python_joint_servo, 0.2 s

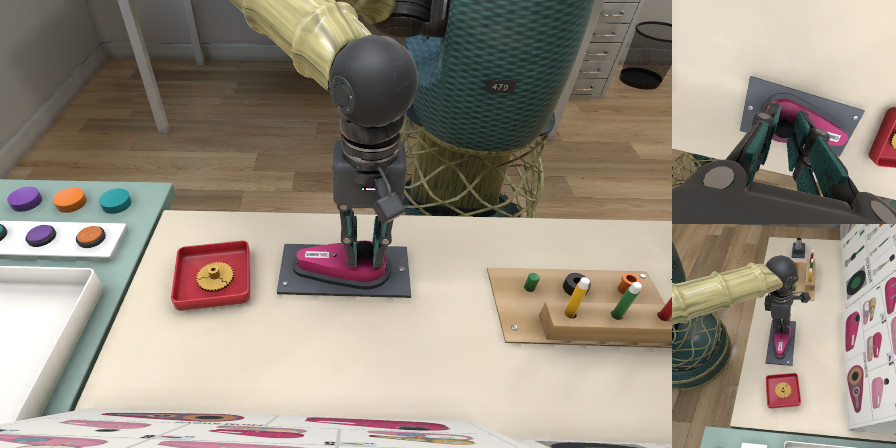R joints 129 43 53 104 116 77 42, 729 -221 857, 0 0 -100, 12 -99 0, 21. Torso joints 395. Camera 1164 -184 1311, -71 -12 -69, -17 99 -1
arm.servo_j([2.255, 0.750, 0.933, 1.813, 2.021, 1.347, 0.729])
arm.gripper.move(0.021)
torso.move(0.395)

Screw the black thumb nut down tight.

arm.servo_j([2.298, 0.726, 0.867, 1.813, 2.057, 1.305, 1.165])
arm.gripper.move(0.000)
